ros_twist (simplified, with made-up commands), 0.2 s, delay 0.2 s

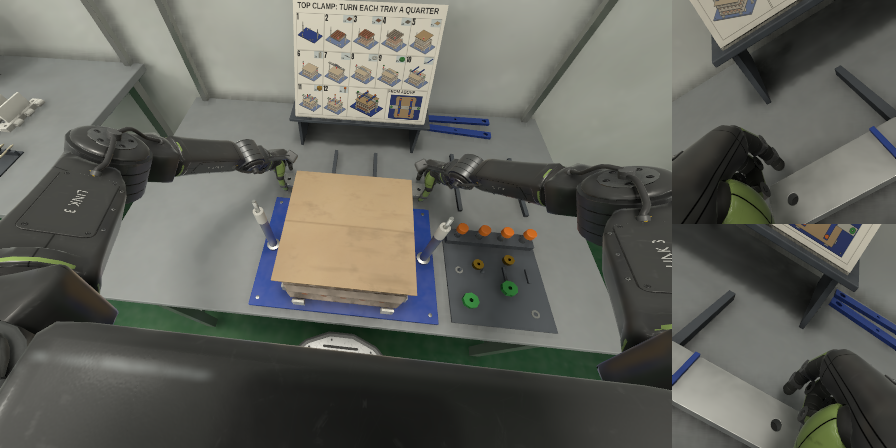R 634 -203 759, -1 18 -98, 100 1 -1, 47, tips 15 4 124, 15 89 126, 6 43 74, -10 40 66, -21 39 60. L 633 219 759, 0 -17 -99, -100 0 0, 46, tips 16 -5 124, 15 -89 125, 6 -44 75, -10 -40 66, -22 -39 59. Base. Camera 92 7 1414, 50 5 -86, 10 -99 0

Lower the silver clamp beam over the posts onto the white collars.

right_twist: {linear: {x: 0.001, y: -0.001, z: -0.003}, angular: {x: 0.00, y: 0.00, z: 0.00}}
right_gripper: {position: 0.047}
right_thumb: {thumb_x: 0.000, thumb_y: 0.000, thumb_z: 0.000}
right_index: {index_x: 0.000, index_y: 0.000, index_z: 0.000}
right_middle: {middle_x: 0.000, middle_y: 0.000, middle_z: 0.000}
right_ring: {ring_x: 0.000, ring_y: 0.000, ring_z: 0.000}
right_little: {little_x: 0.000, little_y: 0.000, little_z: 0.000}
left_twist: {linear: {x: 0.001, y: 0.001, z: -0.003}, angular: {x: 0.00, y: 0.00, z: 0.00}}
left_gripper: {position: 0.046}
left_thumb: {thumb_x: 0.000, thumb_y: 0.000, thumb_z: 0.000}
left_index: {index_x: 0.000, index_y: 0.000, index_z: 0.000}
left_middle: {middle_x: 0.000, middle_y: 0.000, middle_z: 0.000}
left_ring: {ring_x: 0.000, ring_y: 0.000, ring_z: 0.000}
left_little: {little_x: 0.000, little_y: 0.000, little_z: 0.000}
cmd_vel: {linear: {x: 0.000, y: 0.000}, angular: {z: 0.00}}
